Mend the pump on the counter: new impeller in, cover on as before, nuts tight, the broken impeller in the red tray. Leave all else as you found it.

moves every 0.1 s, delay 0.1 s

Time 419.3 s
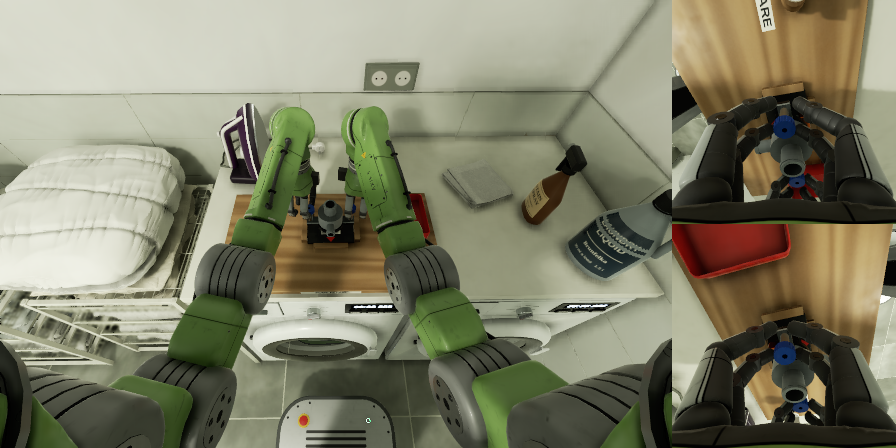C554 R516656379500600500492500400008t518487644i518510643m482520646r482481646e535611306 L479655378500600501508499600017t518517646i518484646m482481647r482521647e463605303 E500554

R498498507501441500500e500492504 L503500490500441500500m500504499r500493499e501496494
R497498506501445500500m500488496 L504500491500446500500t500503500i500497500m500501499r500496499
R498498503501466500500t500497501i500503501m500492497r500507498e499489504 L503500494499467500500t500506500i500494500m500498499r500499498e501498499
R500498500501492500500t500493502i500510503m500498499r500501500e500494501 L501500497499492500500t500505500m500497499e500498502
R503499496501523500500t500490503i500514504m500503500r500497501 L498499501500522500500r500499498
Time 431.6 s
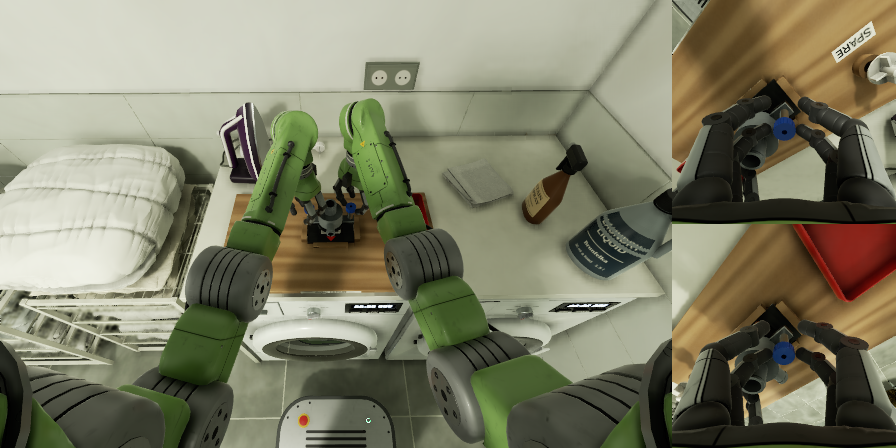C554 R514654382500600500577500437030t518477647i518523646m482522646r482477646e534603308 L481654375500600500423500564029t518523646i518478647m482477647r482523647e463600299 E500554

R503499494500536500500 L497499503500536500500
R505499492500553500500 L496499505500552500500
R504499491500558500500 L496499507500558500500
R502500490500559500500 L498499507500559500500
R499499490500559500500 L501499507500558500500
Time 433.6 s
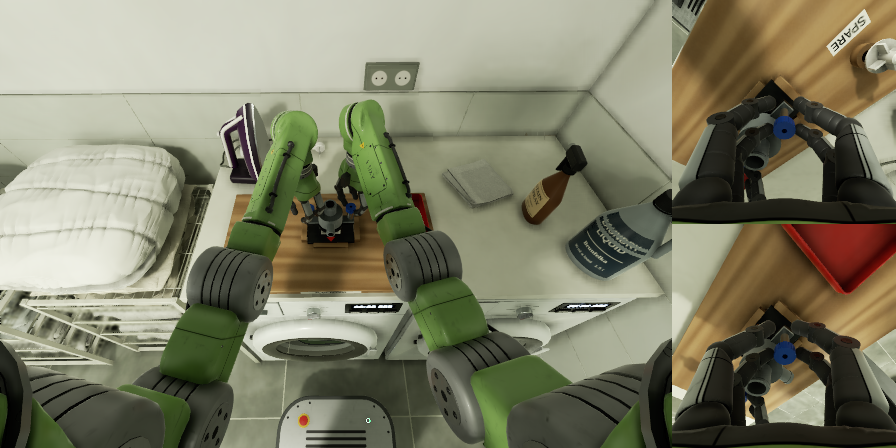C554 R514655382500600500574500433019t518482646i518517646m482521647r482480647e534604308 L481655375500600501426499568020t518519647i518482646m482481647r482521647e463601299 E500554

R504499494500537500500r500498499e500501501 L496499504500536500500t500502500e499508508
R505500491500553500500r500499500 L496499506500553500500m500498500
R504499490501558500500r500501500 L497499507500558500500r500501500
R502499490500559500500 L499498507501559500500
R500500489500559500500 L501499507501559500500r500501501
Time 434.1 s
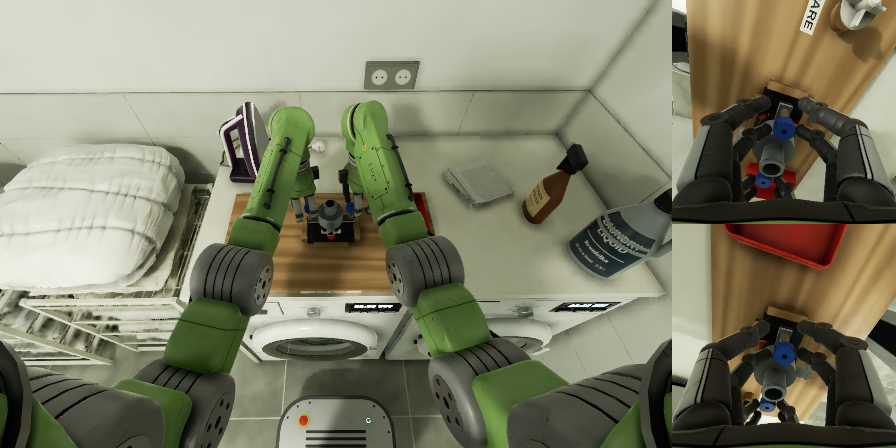C554 R516654380500600500520500402030t518477647i518523646m482523646r482476646e535606306 L479654377500600499480501598029t518523647i518477646m482477646r482522646e463603302 E500554

R497500490500559500500 L503499507500559500500
R495500491500558500500 L504499506500559500500
R496499494500545500500t500505500i500496500m500496500r500504500 L504499504501545500500t500495500i500504500m500504500r500495500
R498499496499522500500 L502499501501522500500
R501499499499492500500i500496500m500496500r500504500 L499499498501493500500t500495500i500504500m500504500r500495500
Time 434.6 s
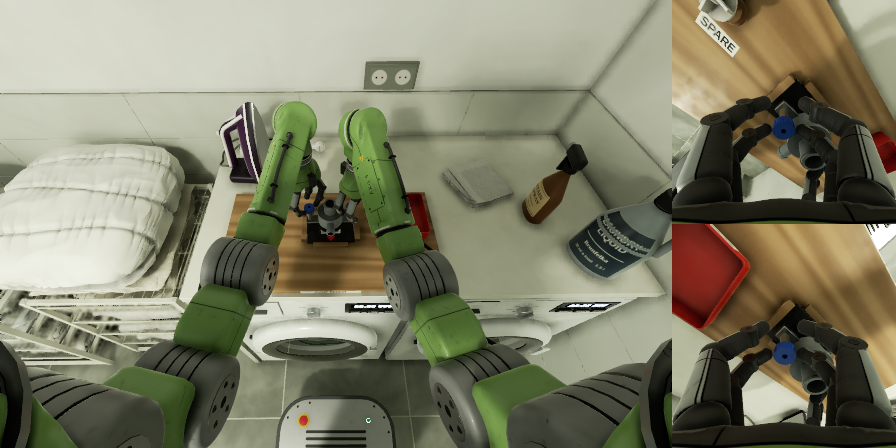C554 R514654376500600501426501432029t518478647i518522646m482523646r482478646e535613303 L480654381500600500574500568028t518522647i518478646m482478646r482522647e464606307 E500554

R504499503500464500500t500501499m500498499 L497499494500464500500t500499499i500502499m500503499r500497499
R504499506500447500500t500504498i500494498m500493498r500507498 L496499491500447500500t500496498i500506498m500508497r500492497
R503499507500442500500t500507497i500490496m500488496r500512496 L496499490500441500500t500494497i500511496m500513495r500487495
R502499507500441500500i500490496m500487496 L498499490500441500500t500494498
R500498508501441500500m500488496r500511496 L500499490500441500500i500506498
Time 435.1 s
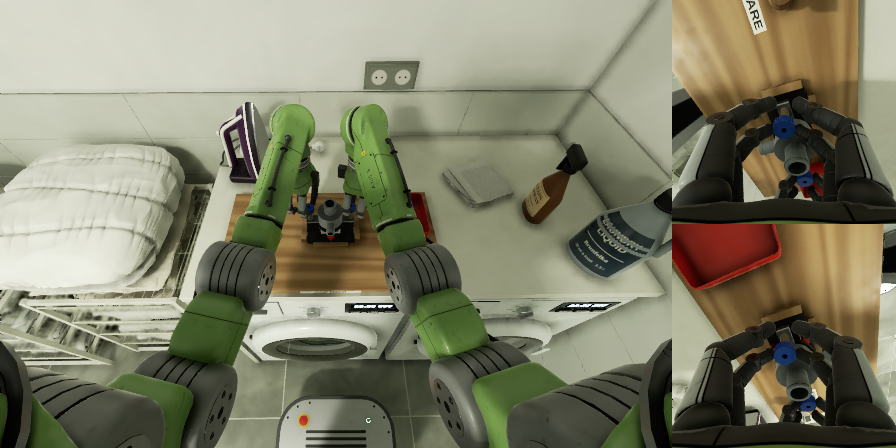C554 R515654378500600500480500402013t518485645i518515645m482520646r482481646e535609305 L479654379500600500520500598013t518515645i518486644m482481646r482520647e463604304 E500554

R498498507501441500500r500511496 L501499490500441500500
R496498506501441500500i500499500 L503499490500441500500e501495496
R496499504500455500500t500499501i500501501m500490497r500510497e498492507 L503499492499455500500t500501500i500499500m500509497r500489496
R498499501500478500500t500495501i500507502m500495498r500504498 L501499495499478500500t500505501i500493502m500504499r500494498
R502498498501507500500t500490503i500512504m500501500r500498500 L499499498500507500500t500510503i500488504m500498501r500501500
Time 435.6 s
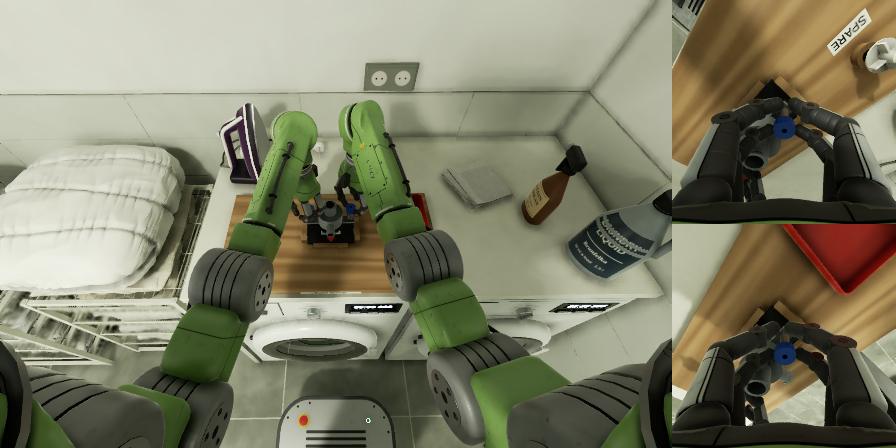C555 R514655382500600500574499433004t518488644i518509643m482520646r482481646e534603308 L481655375500600500426500568004t518512644i518492643m482482646r482520647e463602299 E500554

R505498494501536500500t500490502i500513503m500503500r500496500 L496499502500536500500t500510503i500487504m500496501r500503500
R505499491500554501500m500503501r500496501 L495499505500554500500m500495501
R503500490500559500500i500505501r500497501 L497499507500559500500
R502500490500559500500r500499500 L499500508500559500500t500501500m500498500
R500499491500559500500 L501500508500559500500m500500499
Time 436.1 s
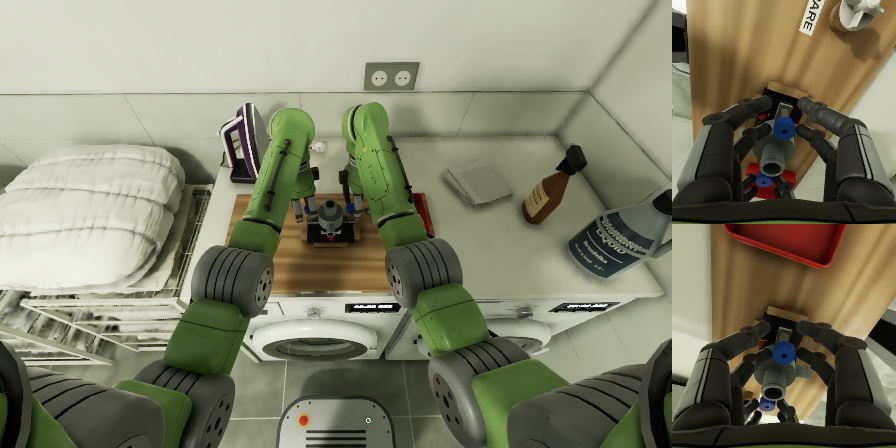C554 R516655380500600500520500402029t518477646i518522646m482523647r482477647e535608306 L479655377500600500480500598028t518523647i518478647m482477647r482523647e463604302 E500554

R498500490499559500500 L503499507500559500500m500501500
R495499491500559500500 L505498506501559500500
R496499493500545500500t500504500i500495500m500494499r500504500 L504499504501546500500t500495500i500505500m500504500r500495500
R498499496500522500500 L502499501500522500500m500505500
R501499499500493500500t500504500i500495500m500495500r500504500 L499499498500493500500m500505500r500495500
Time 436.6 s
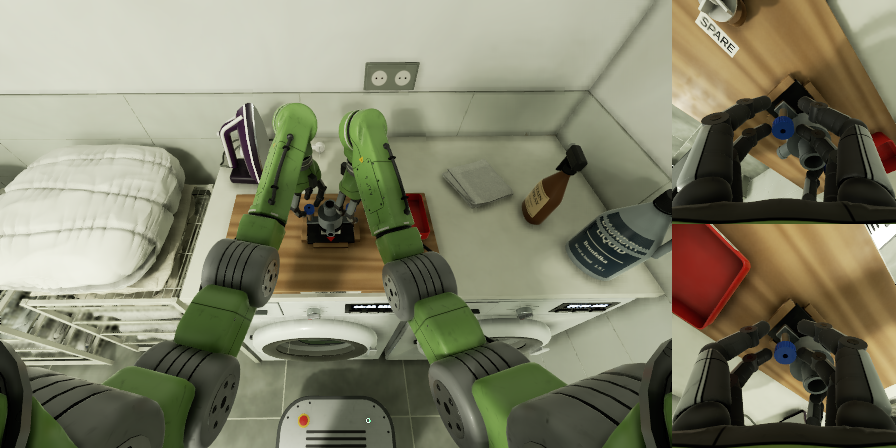C554 R514655376500600501426500432028t518478646i518522647m482523647r482478646e534614304 L481655381500600500574500568028t518522647i518478647m482478647r482522647e464607307 E500554

R504499503500464500500t500501500i500498499m500497499 L496499494501464500500t500498499i500503499m500504499r500497499
R505499506500446500500t500503499i500494498m500492498r500507498 L496499491501446500500t500496498i500507497m500509497r500492497
R503499507500441500500t500506498i500490496m500487495r500511496 L497499490500441500500t500499500i500501500m500503500r500497500
R502499507500441500500t500506497i500490496m500486495r500512495 L499499490500441500500t500501501i500499501m500503500r500496500
R500499508500441500500t500504498 L501499490500441500500m500503500
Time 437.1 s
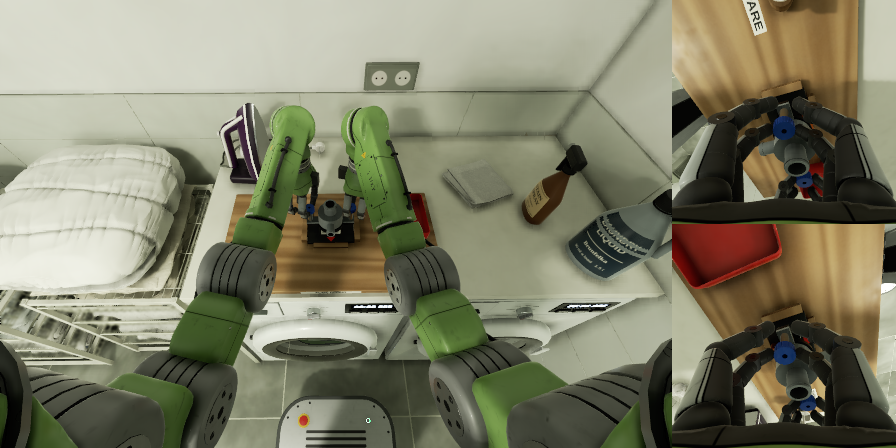C554 R516655378500600500481500402014t518484645i518514645m482520647r482481646e535611305 L479655379500600500519500598014t518516646i518486645m482480647r482520647e463605304 E500554

R498499507501441500500 L503499490500441500500m500504499r500495499
R496498506501442500500i500499500r500511496 L504500491500441500500i500499500m500505499
R497498504501455500500t500499501i500501501m500489496r500510497 L504500493500455499500t500505500i500494500m500499499r500500499
R498499501500478500500t500495502i500507503m500494498r500504499 L502500495499478499500i500494500m500498499r500500498
R499499499500494500500t500491503i500513504m500501500r500498501 Lm500497499r500501498
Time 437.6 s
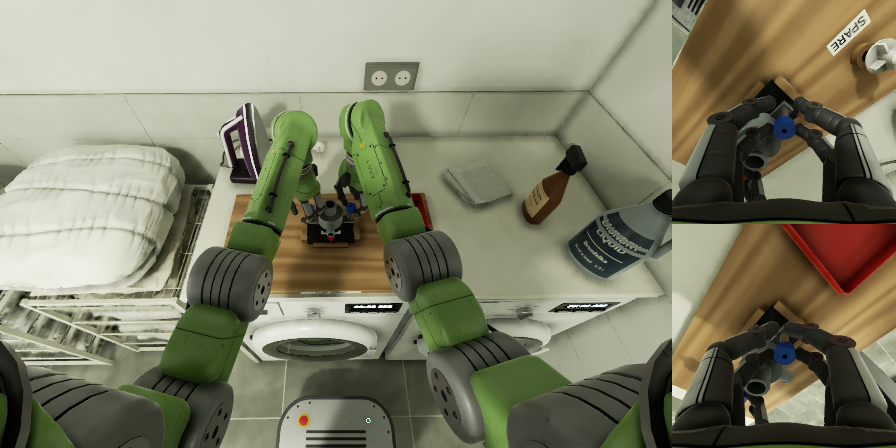C554 R514655382500600500574500433004t518487644i518508642m482520646r482481646e534604308 L481654375500600501426499568020t518519647i518482647m482480647r482521648e463601299 E500554

R500499499t500491502i500514503m500503500r500496500 L500499499500500500500t500502500
Ri500510502m500504500r500497500 Lm500498500
Rr500498500
Rm500501500 Lr500501501
hold
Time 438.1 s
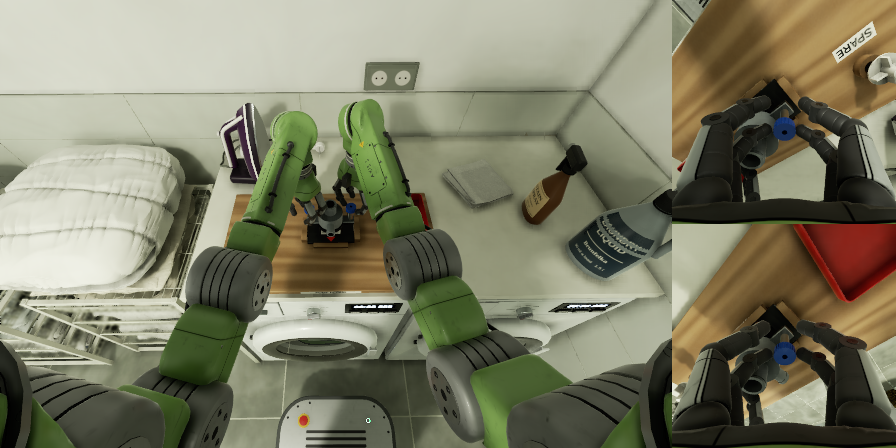C554 R514655383500600500577500437029t518477646i518522646m482523646r482477646e534604308 L481655374500600500423500564029t518523647i518477647m482477646r482522646e463601299 E500554

hold
L499499498
hold
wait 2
R503499495500524500500 L498499502500524500500
R505499492500549500500 L496499505500548500500
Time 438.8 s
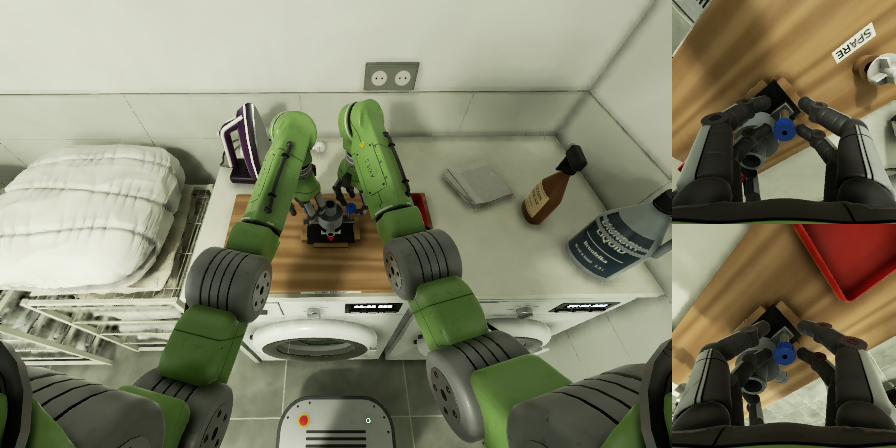C554 R514655383500600500577500437030t518477646i518523647m482523646r482477646e534604308 L480655374500600500423500564030t518523647i518477647m482477646r482523647e463601299 E500554

R505500491500558500500 L496499507500557500500
R503500491500558500500 L498499507501558500500
R501499490500559500500e500505499 L500499507501559500500e502511511
R499499490500559500500 L501499507500559500500
R496499490500558500500 L503499507500559500500
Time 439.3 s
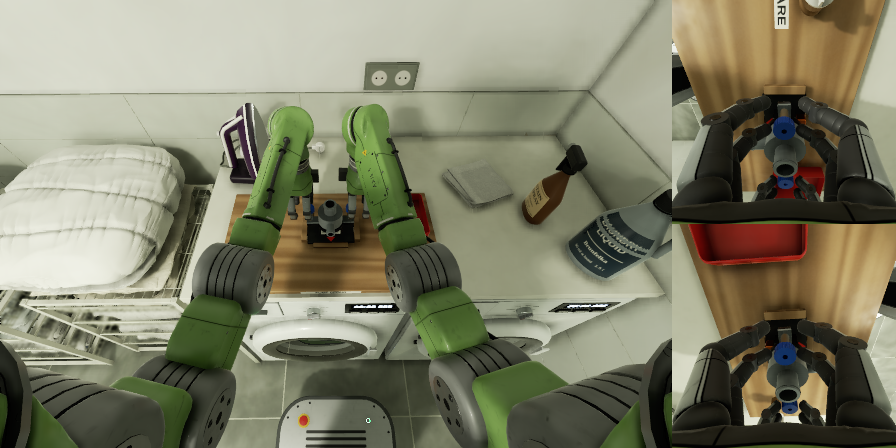C554 R516654378500600500487500401030t518477646i518523647m482523646r482477646e535609305 L479654378500600500513500599030t518523647i518477647m482477646r482523647e463605303 E500554

R495500491500554500500t500502500i500497500m500497500r500502500 L505498506501555500500t500497500i500503500m500502500r500497500
R497500495500534500500t500504500i500495500m500495500r500505500 L504499502501535500500t500494500i500505500m500504500r500495500
R500499498500509500500t500504500 L501499499501509500500t500495500m500504500r500495500
R502498501500478500500t500501500i500499500m500499500r500501500 L498500495500477500500t500498499i500502499m500502499r500498499
R504499504499453500500t500503499i500495498m500494498r500505498 L495500492500453500500t500497498i500506497m500506498r500493497
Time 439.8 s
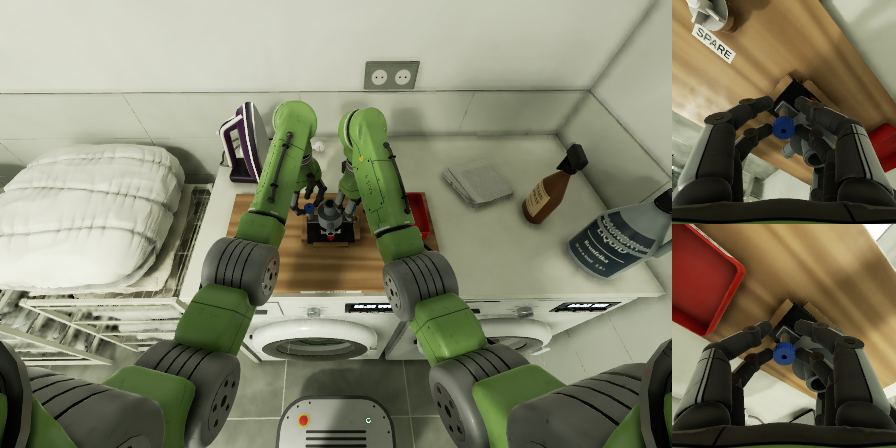C554 R514654376500600501424501435023t518481646i518519647m482521647r482479647e535613303 L481654381500600500576500565021t518518647i518481647m482479647r482521647e464607307 E500554

R504499507500443500500t500506498i500490496m500489496r500511496 L496499491500443500500t500499500i500501500m500504500r500497500
R503499507500441500500t500507497i500489495m500487495r500513495 L497499490500441500500t500500501r500496500
R501499507500441500500i500492497r500512496 L499499490500441500500m500503501r500495500
R498499507501442500500t500502499 L500500490500441500500
R496498507501442500500i500499500 L502500490500441500500m500504500r500494499
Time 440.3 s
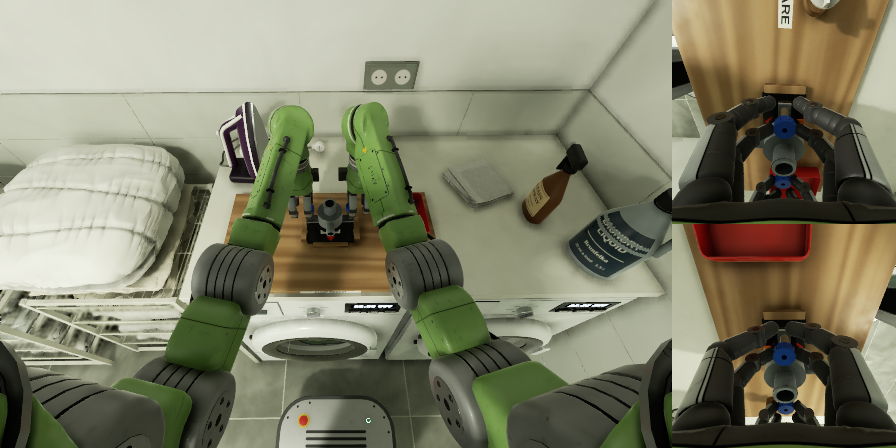C554 R516654380500600499514499401005t518487644i518509642m482519646r482481646e535606306 L479653377500600501486499599018t518517647i518483646m482481647r482521648e463603302 E500554

R495498506500445500500 L503500491499445500500t500503500i500497500m500501499r500496498
R497498503500465500500t500497501i500504502m500492498r500508498 L502500494499466500500t500506500i500494500m500498499r500499498
Rt500493502i500510503m500499499r500501499 L501500497500492500500t500505500i500495500m500497499
R500500498t500490503i500514504m500503501r500497501 L499500501500523500500r500501499
Rt500492502i500512503m500504500r500497500 L496499505500547500500m500498499
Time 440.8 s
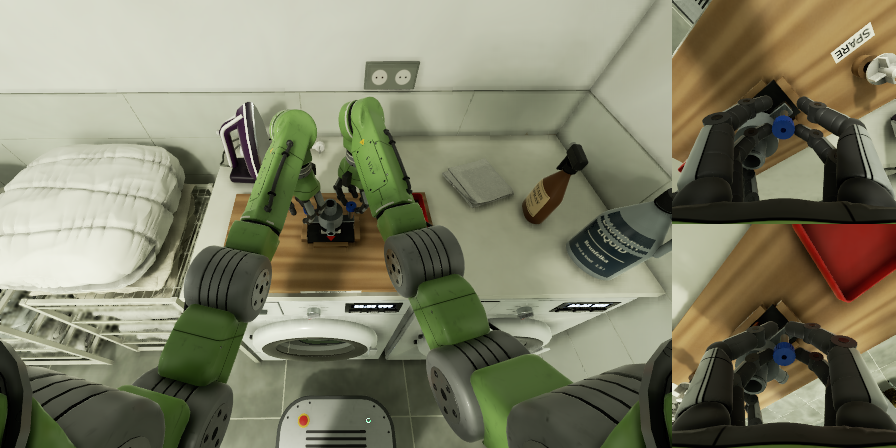C554 R514654383500600500577499437010t518485644i518511644m482520646r482480646e534602309 L480654374500600500424500565028t518522647i518478647m482479647r482520646e463600299 E500554

Rr500497501 L496499507500556500500m500499500r500502500
Rm500502500 L498499507500558500500
Rr500499500 L500499508500559500500r500502501
L501499508501559500500
L504499506501559500500
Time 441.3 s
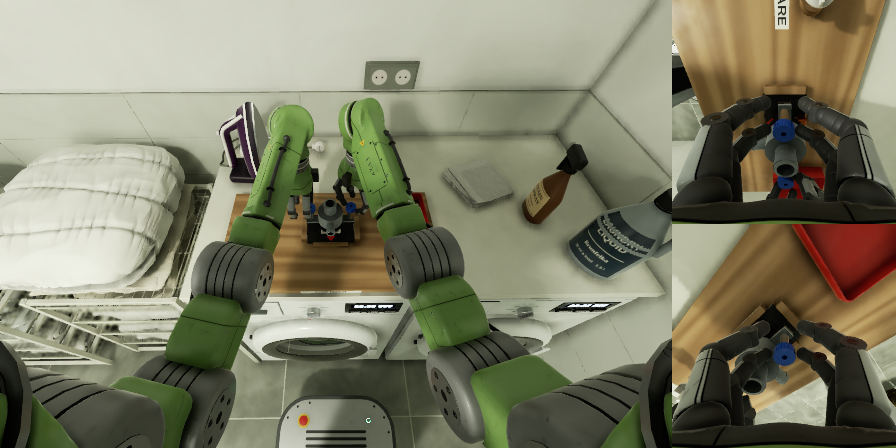C554 R514654382500600500577500436029t518477646i518522646m482523646r482477647e534602308 L479654378500600500513500599029t518523647i518477647m482477647r482522646e463603304 E500554

L505499505500555500500t500497500i500503500m500503500r500497500
L504499503500534500500t500495500i500505500m500505500r500495500
L501499499501508500500t500499500i500501500m500501500r500498500
L497499495501478500500t500496498i500506498m500506498r500494498e498502497
L495499492500453500500t500493497i500510496m500511496r500489496e497500496
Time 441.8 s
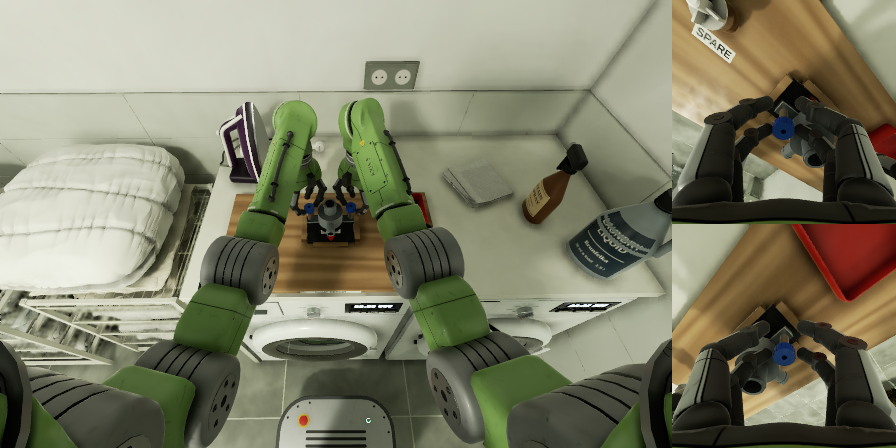C555 R514654382500600500577500436029t518477646i518522646m482523646r482477646e534602308 L480654381500600500576500565023t518519647i518480647m482479647r482521647e464606306 E500554

Re500503502 L496499491500442500500t500491497i500512496m500514495r500487495
L498499490500441500500t500494498
L500500489500442500500i500504499
L502499490500441500500
L504499491500441500500r500488496
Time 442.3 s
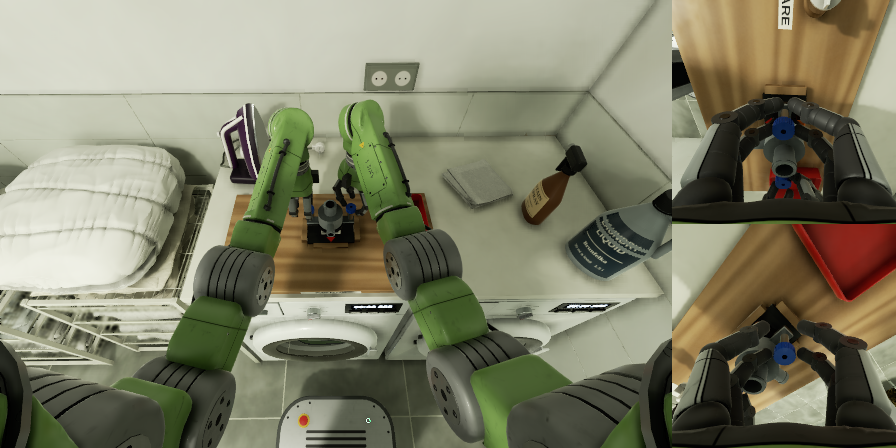C554 R514655382500600500577500436029t518477646i518522646m482523646r482477646e534604308 L479655377500600501487499599003t518511643i518492643m482481646r482519646e463605302 E500554

L504499492499446500500m500512496
L503499494499466500500t500503501i500496501m500508497r500492497
Lt500508502i500490503m500502499r500498499
Lt500511503i500486504m500497501r500503501
Lt500509502i500488503m500497500r500503500
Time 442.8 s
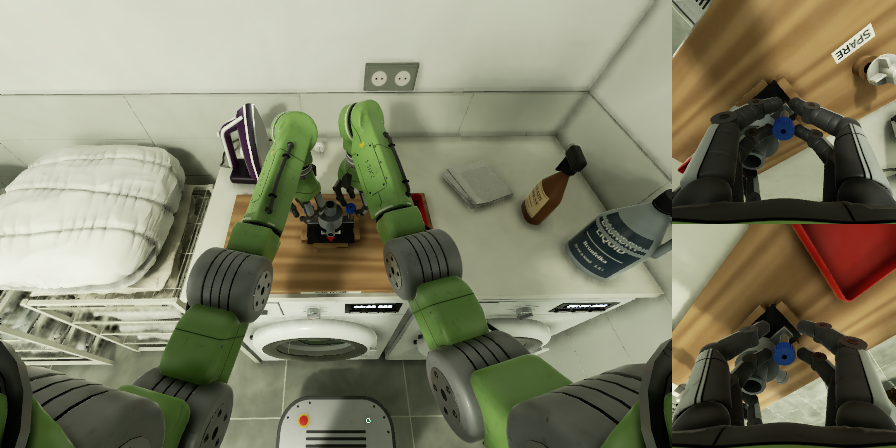C554 R514655382500600500577500436029t518477646i518522646m482523646r482477646e534604308 L480655374500600500423500564009t518514644i518489644m482480646r482520646e463602299 E500554

L500499499m500497501r500503501
Lm500498500
Lm500499500r500501500
hold
R502499497501515500500 L499500500501515500500
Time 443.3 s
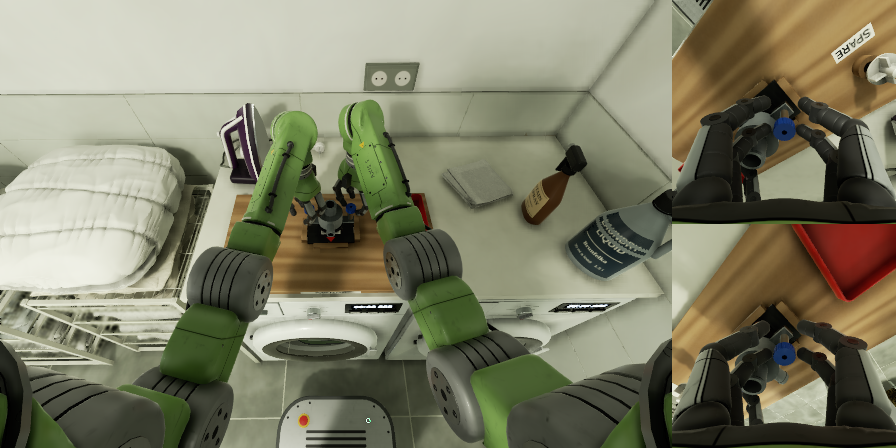C554 R514655382500600500577500436029t518477646i518522646m482523646r482477646e534604308 L480655374500600500423500564029t518523646i518477646m482477647r482523647e463601299 E500554

R504500494501538500500 L497500503501538500500
R504500491500553501500 L496500505500553500500
R503500490500558500500 L497499507500557500500
R502499493500544500500t500505500i500495500m500495500r500505500 L499499505500544500500t500496500i500505500m500505500r500495500
R501499496499520500500 L500499502500521500500
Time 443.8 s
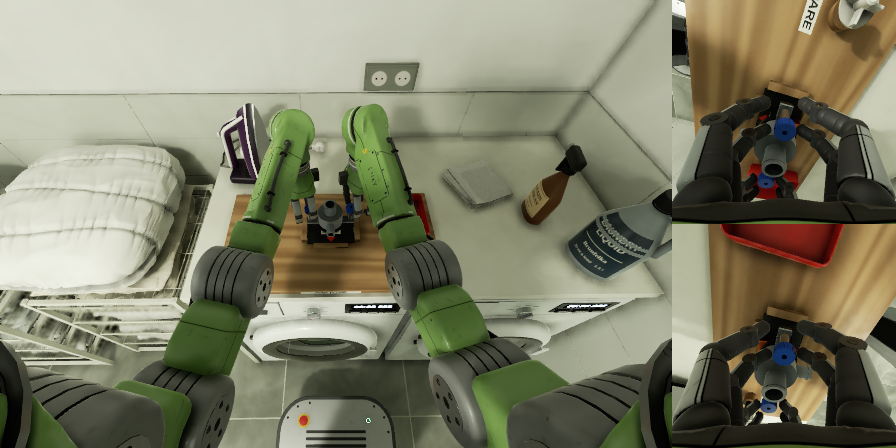C554 R516655380500600501518501402029t518477646i518523646m482523646r482477646e535609306 L479655377500600500482500598029t518523646i518477646m482477647r482523646e463604302 E500554

Lt500496500m500505500
Rt500502500m500499500r500501500 Lt500496500i500505500m500501500r500501500
Rt500502499i500496498m500494498r500506498 Lt500501500i500501500m500502500r500499500
Rt500504498i500493497m500491497r500509497 Lt500498499i500505498m500507498r500493498
Ri500494498 Lt500497498i500506497m500509497r500490497
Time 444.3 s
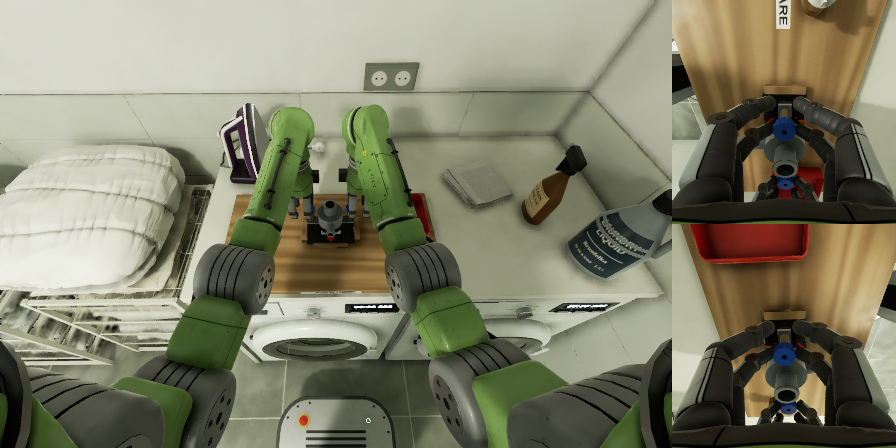C554 R516655379500600500500500400019t518483646i518517646m482521647r482480647e535609306 L479655378500600500500500600018t518517646i518483646m482480647r482522647e463605303 E500554

Rt500504499i500495499m500491497r500509497 Lt500495499i500507498m500509497r500490497
Rt500502500 Li500504499m500509497r500490497
R500497499 L500497498
R500496498 L500496498
R500496498 L500496498
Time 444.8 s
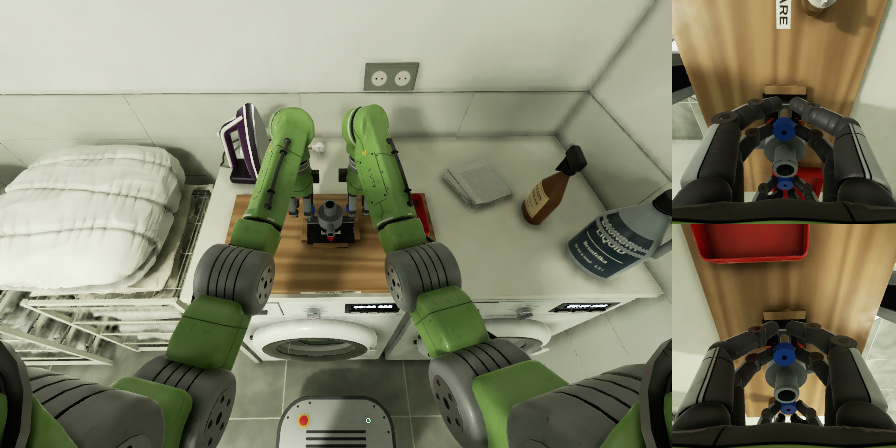C554 R516655379500600500500500400007t518487645i518510644m482520646r482481646e535609306 L479655378500600500500500600007t518513645i518490644m482481647r482520646e463605303 E500554

R500497498 L500496498
R500496499 L500496499
hold
R501498499
hold
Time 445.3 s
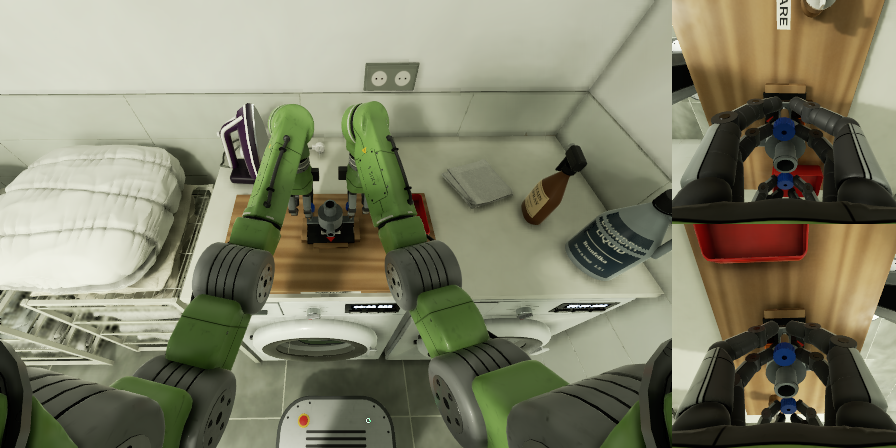C554 R516653379500600500500500400007t518487645i518510644m482520646r482481646e535608306 L479653378500600500500500600007t518513645i518490644m482481647r482520646e463604303 E500554

hold
R500497498 L500497498
R500489498 L499489498
R503482495 L497482495
R513484483 L488484483
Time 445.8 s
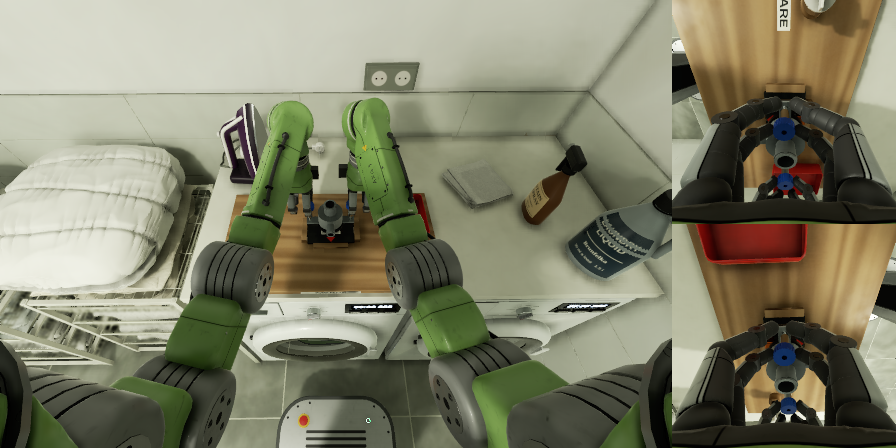C555 R516650379500600500500500400007t518487645i518510644m482520646r482481646e535607306 L479650377500600500500500600007t518513645i518490644m482481647r482520646e463603303 E500554

R524492469 L478492470
R531500458 L470500460500499500500
R533508455500500500500 L467508457
R527522464 L473522465
R519534476 L482534477
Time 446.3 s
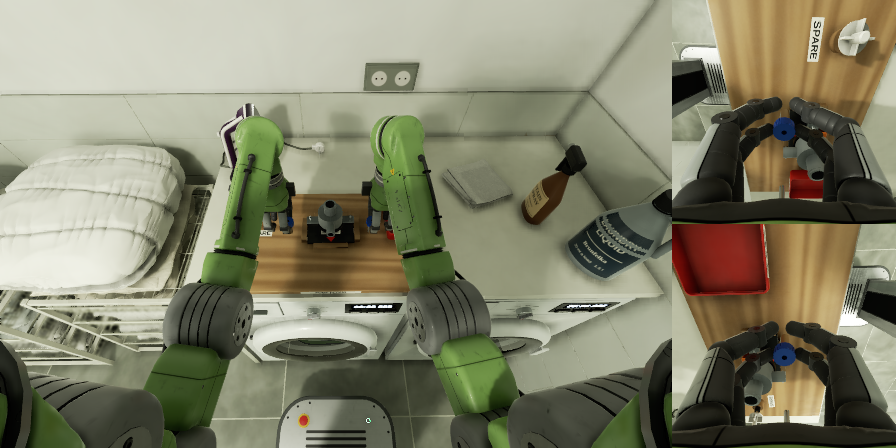C554 R530650362500600501500501400007t518487645i518510644m482520646r482481646e542611291 L465650361500600501499499600007t518513645i518490644m482481647r482520646e457606288 E500554

R510539489 L491539490
R504536498 L496536498
R500529501e500509498 L499528500e500519498
R500521499e501496494 L500520498e500516498
R500512496 L501512497e500508499
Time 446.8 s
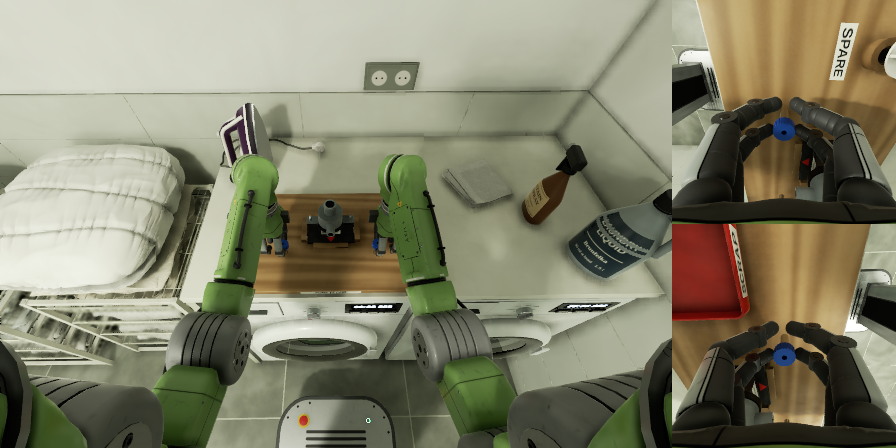C555 R533668357500600499500499400007t518487645i518510644m482520646r482481646e545622283 L462668357500600500499500600007t518513645i518490644m482481647r482520646e455617281 E500554

R500505496 L501506497
R500504497 L500504497
R500503500 L500503499
hold
L500500500500501500500r500491497
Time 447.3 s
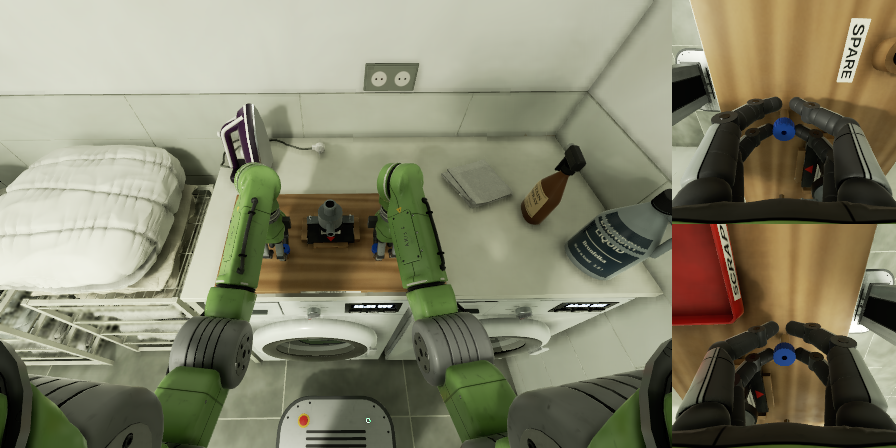C554 R533672358500600500500500400007t518487645i518510644m482520646r482481646e545622282 L462671357500600500499500600007t518513645i518490644m482481646r482520646e455621281 E500554

Rt500496501i500505501m500496499r500504499 Lt500504500i500496501m500504498r500495498
Rt500489501i500513502m500503500r500496500 Lt500511501i500487502m500496499r500503499
Rt500485502i500518503m500509501r500491501 Lt500514501i500482502m500491500r500508500
Rt500488501m500509500r500490500 Lt500512502i500485502m500490501r500509501
Rr500493500 Lt500506501r500507501
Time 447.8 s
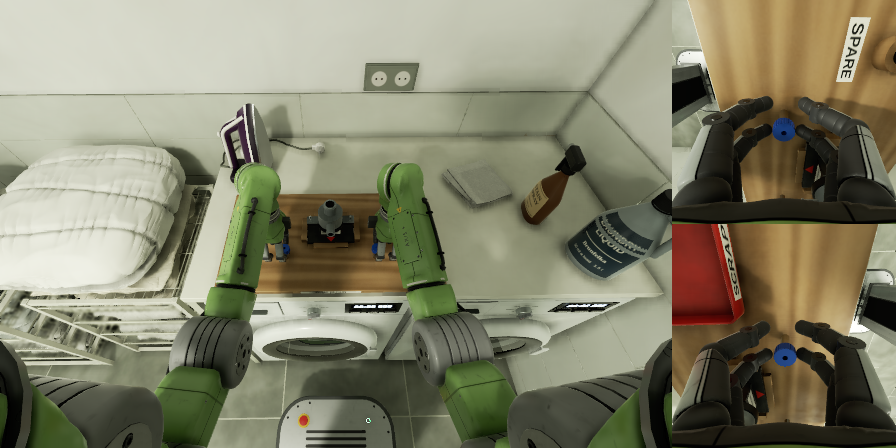C554 R533672357500600500500500400032t518475646i518523646m482524647r482476647e545622282 L462672357500600500500500600032t518525646i518477646m482476646r482524646e455621281 E500554

Rm500503500r500497500 Lm500497500r500503500
L500499499500499500500m500499500r500501500
hold
hold
R500490499 L500490499
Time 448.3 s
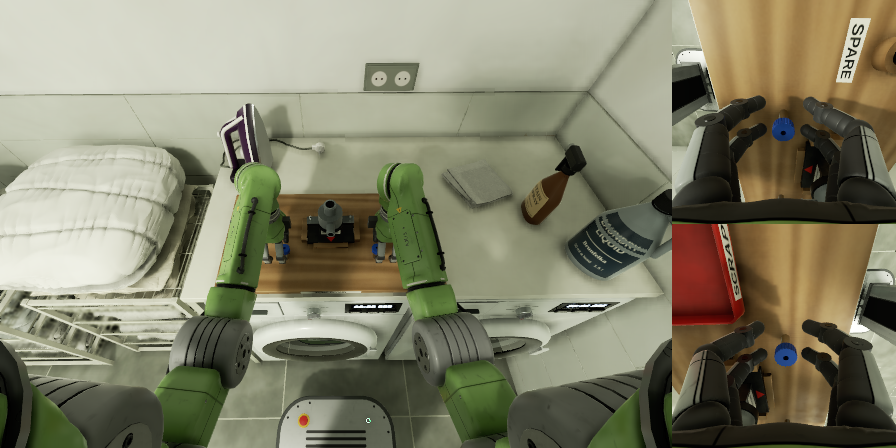C554 R533672357500600500500500400041t518471647i518528647m482529647r482471647e545622282 L462672357500600500499500600041t518529647i518472647m482471647r482529647e455621281 E500554

R500479499500501500500t500497500i500503500m500502500r500498500 L500479500
R498469500500509500500t500492500i500509500m500508500r500492500 L499468501500496500500
R494462502500519500500t500487500i500514500m500513500r500487500 L497463506500490500500t500497500i500503500m500503500r500497500
R485458508500527500500t500488500i500513500m500513500r500487500 L492467521500483500500t500494500i500505500m500505500r500495500
R476459514500533500500e488471523 L486476537500479500500i500505500m500505500r500495500e499486520
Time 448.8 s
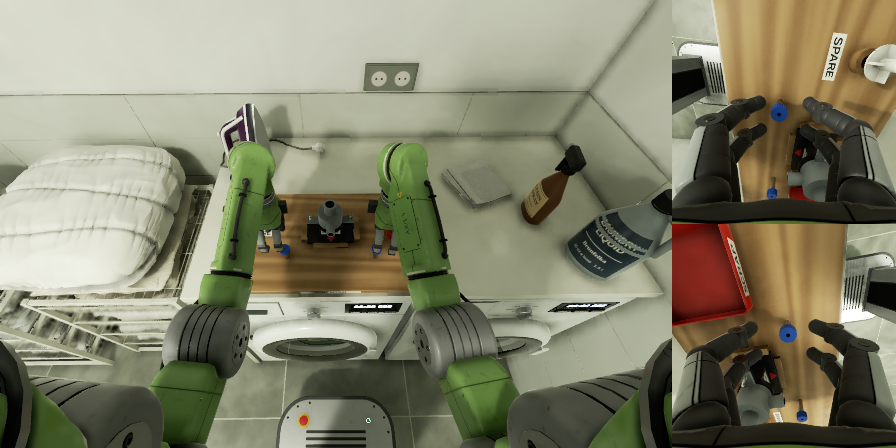C554 R531657359500600501481501402061t518461647i518538647m482538647r482462647e544617284 L461658360500600500489500599038t518527647i518473647m482472647r482528647e454614283 E500554

R467467521500536500500m500504500 L481487547500477500500t500494500i500505500m500505500r500495500e495479545
R461476524500537500500e481472529 L480497549499477500500i500505500m500505500r500495500e497487528
R458486524500537500500 L481500544500477500500t500498499i500503499m500503499r500497499e493481541
R459492522500536501500 L484500537500477500500t500494498i500508498m500508498r500492498
R463497519500536501500 L486499529501477501500t500499500i500502500m500501500r500499500
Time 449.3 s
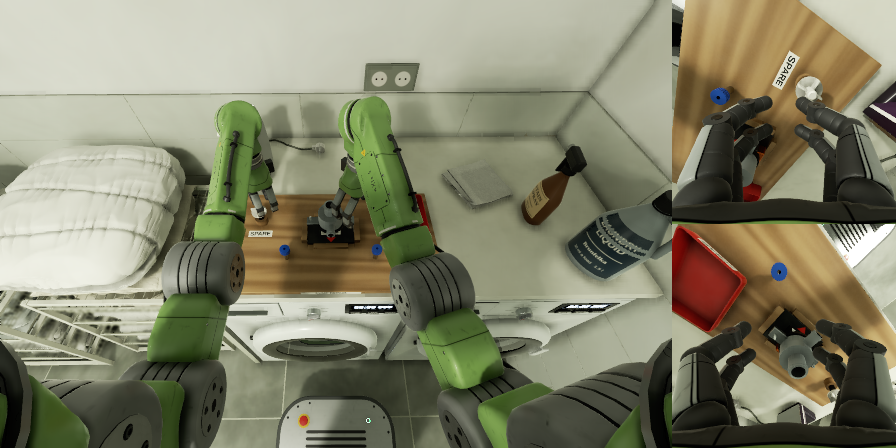C555 R512644370501600500424500435071t518456647i518544647m482544647r482456647e536603297 L452653383501600499449501586024t518520646i518480646m482479646r482521646e452603304 E500554

R469498517501536501500 L490498522502478501500t500496499i500505499m500505499r500495499
R475500513501537500500 L495499511502486500500t500502501i500498501m500498501r500502501
R482500510501534500500 L499499503r500501501
R490500505501521501500 Lm500498501
R498500501501508501500
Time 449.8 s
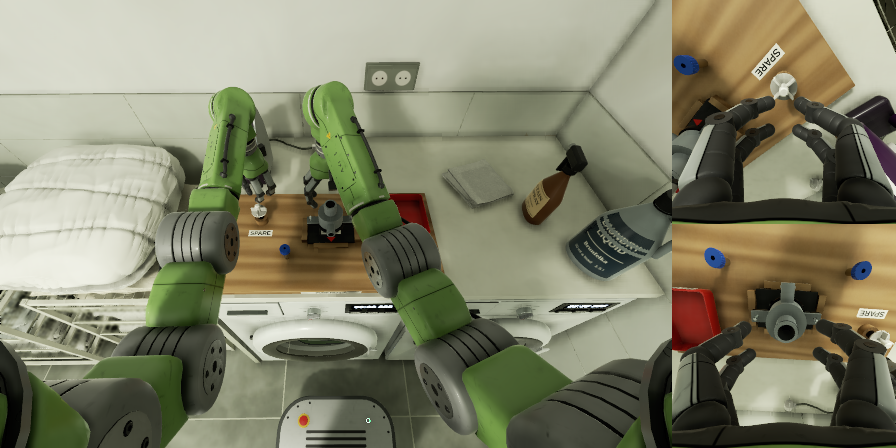C555 R498644378501600499400501494071t518456647i518544647m482544647r482456647e526602309 L448653391500600500429500570021t518519646i518482646m482481646r482519646e450596313 E500554

hold
hold
hold
hold
R501499498
R502499498
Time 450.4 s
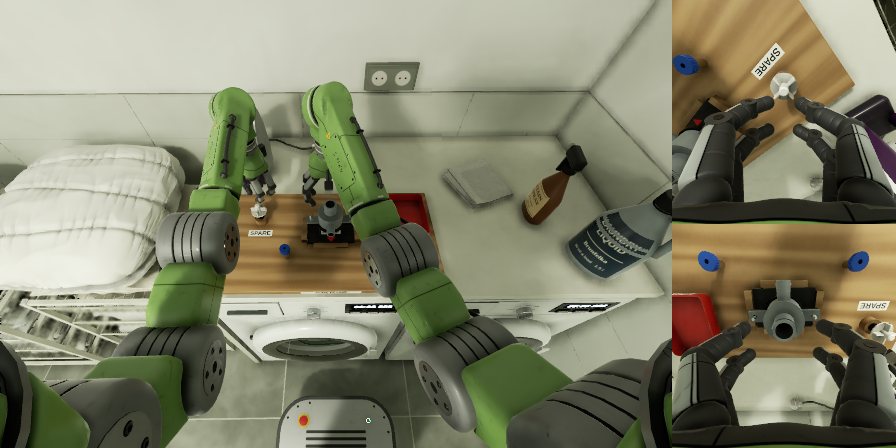C554 R498644379500600500400500497071t518456647i518544647m482544647r482456647e525603310 L448653391500600500429500571022t518519647i518481646m482481647r482519647e450597313 E500554

hold
hold
hold
R501510498
R501522497
R501529497
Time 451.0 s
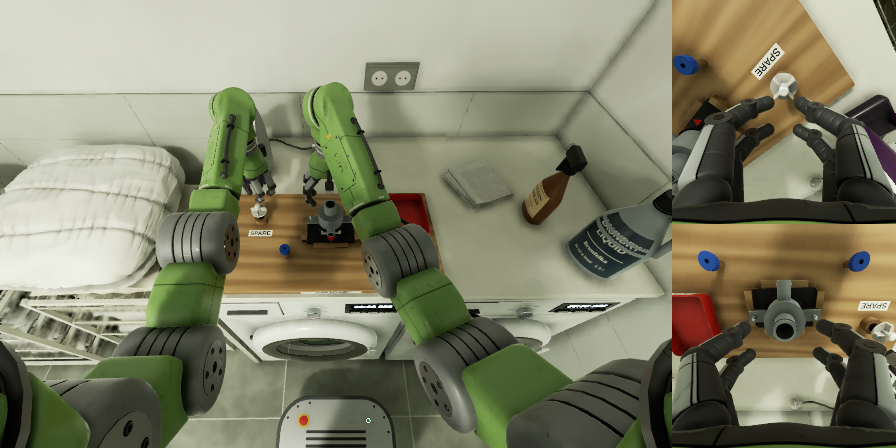C554 R498646379500600500400500497071t518456647i518544647m482544647r482456647e526604309 L448653391500600500429500571022t518519647i518481646m482481647r482519647e450597314 E500554

R500529498t500503500i500498500m500497500r500503500
R501525498t500505500i500493500m500493500r500507500
R501518498t500516498i500478497m500478497r500522497
R501508499t500503500i500497500m500497500r500503500
R501502499t500504500i500499500m500501500r500499500
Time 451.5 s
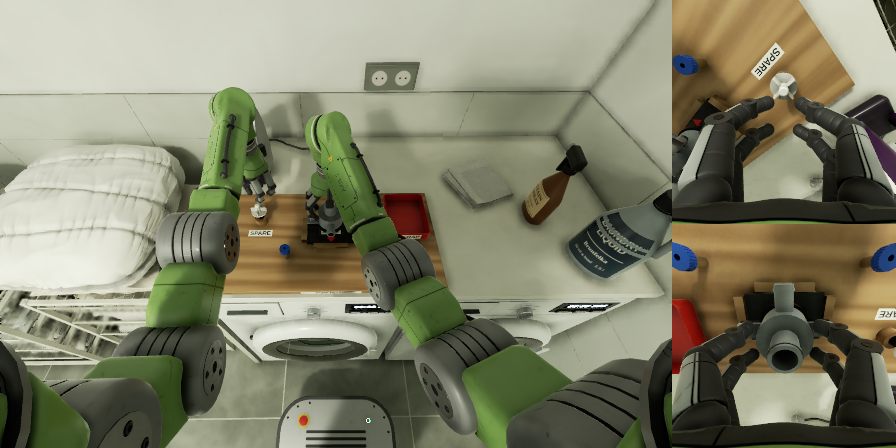C555 R498660378500600500400500497057t518463646i518536647m482536646r482464646e526611308 L448653391500600500429500571022t518519647i518481646m482481647r482519647e450597313 E500554

Rt500512498i500482496m500482496r500519496
Rt500526493i500462487m500461487r500538488
Rt500536486i500448475m500447475r500552476
Rt500531489i500455480m500454480r500546481
Rt499525492i500463486m500462486r500539486
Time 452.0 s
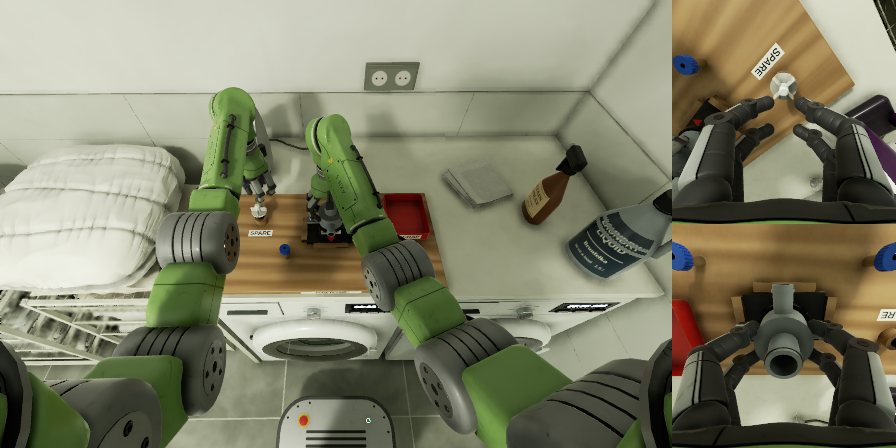C554 R498660378500600500400500497050t519467646i518533646m482534646r482465646e526612308 L448653391500600500429500571022t518519647i518481646m482481647r482519647e450597314 E500554

Rt499519495i500470491m500470491r500531491
R501497499t499513498i500479495m500478495r500523495
R501490498t499511498i500482496m500481496r500520496
R501481498t499510498i500483496m500482496r500519496
R501469497
R501462492t499512498i500481496m500480496r500521496
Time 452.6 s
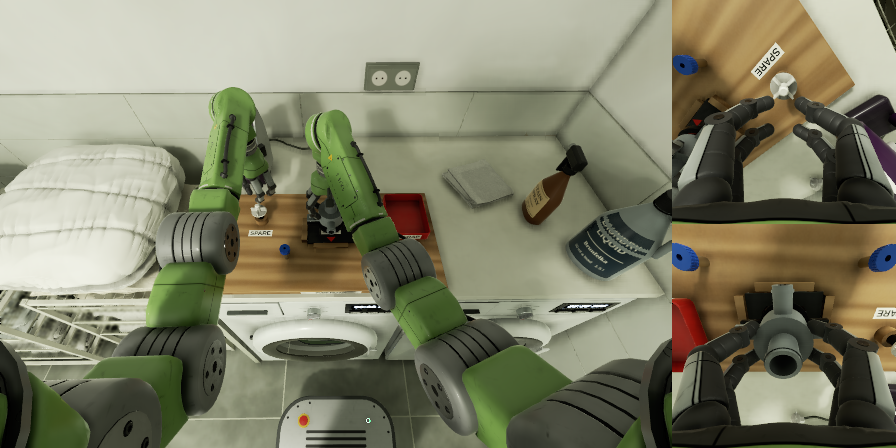C555 R498656378500600500400500497052t519466646i518533646m482534646r482465646e526610308 L448653391500600500429500571022t518519647i518481646m482481647r482519647e450597313 E500554

R501469474t499513497i500480495m500478495r500523495
R501482456t500514497i500479495
R502492446
R502501445
R501518454t499513497i500480495m500479495r500522495
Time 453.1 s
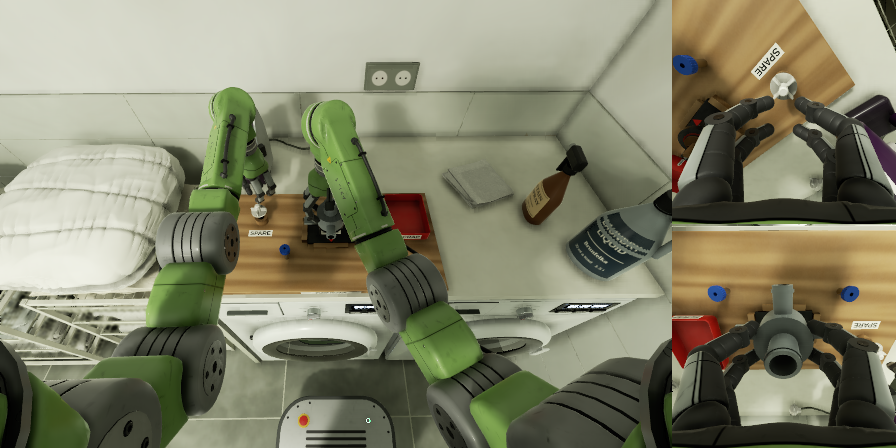C555 R498644363500600501400500497051t519466646i518533646m482534646r482465646e529609296 L448653391500600500429500571022t518519647i518481646m482481647r482519647e450597313 E500554

R501534467
R501544482t499512498i500481496m500480496r500521496
R500545494
R500539499
R501532499
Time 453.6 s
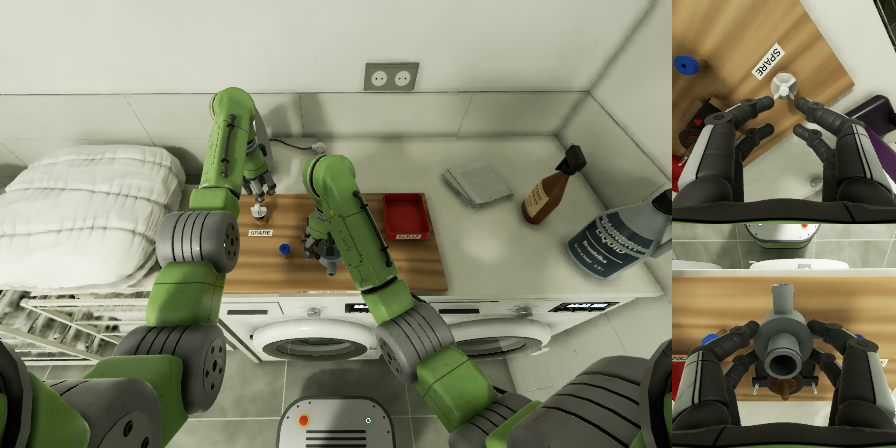C554 R498661349500600500400500497052t519466646i518533646m482534646r482464647e532624284 L448653392500600500429500571022t518519647i518481646m482481647r482519647e450597314 E500554

R501523498i501482496
R501516497t499509498i500486497m500485497r500516497
R501510498t500503499i500495499m500495499r500505499
R501506499t500499500i500501500m500501500r500499500
Rt500499500i500501500m500501500r500499500
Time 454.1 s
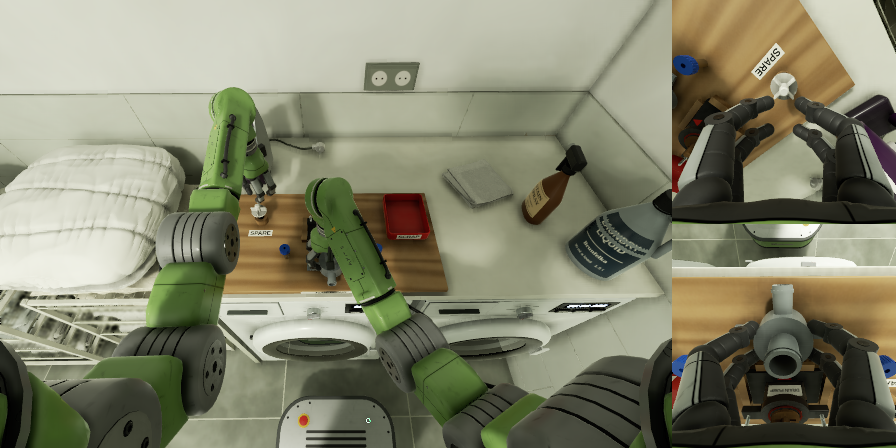C554 R498673348500600500400500497053t519465646i518534646m482534646r482464647e533631282 L448653392500600501429500571022t518519647i518481646m482481647r482519647e450597314 E500554

Rt500498500i500502500m500502500r500499500
Rt500498500i500502500m500502500r500498500
Rt500494500i500507500m500506500r500495500
Rt500493500i500508500m500507500r500492500
Rr500495500
